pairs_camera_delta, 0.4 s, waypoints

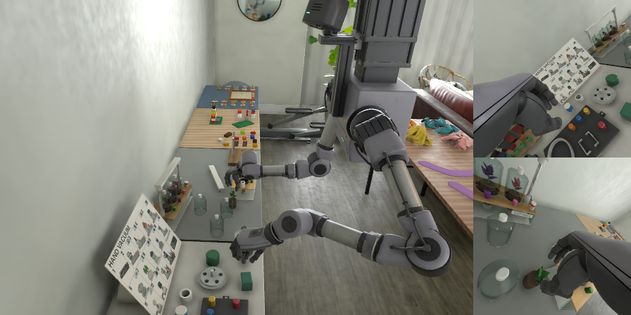R -19 148 1802, -1 89 46, -60 -38 70, 44, tips 15 18 124, 23 77 125, 5 77 125, -11 40 66, -27 38 59. L 29 303 1083, -17 85 50, 94 30 -18, 23, tips 15 -28 124, 22 -66 125, 5 -66 125, -11 -40 66, -27 -38 60. Base. Camera 1092, 1 -89 -46

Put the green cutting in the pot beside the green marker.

R: position x=-1 y=+62 z=+32 rotation rx=+0.0 ry=-0.1 rz=-0.1 grip=+1 thumb thumb_x=+0 thumb_y=+0 thumb_z=+0 index index_x=+0 index_y=+0 index_z=+0 ring ring_x=+0 ring_y=+0 ring_z=-1 little little_x=+0 little_y=+0 little_z=-1 | L: position x=+0 y=+0 z=+0 grip=+1 thumb thumb_x=+0 thumb_y=+0 thumb_z=+0 index index_x=+0 index_y=+1 index_z=+0 middle middle_x=+0 middle_y=+0 middle_z=+0 ring ring_x=+0 ring_y=+0 ring_z=+0 little little_x=+0 little_y=+0 little_z=+0 | base forward=+0 left=+0 turn_left=+0.0
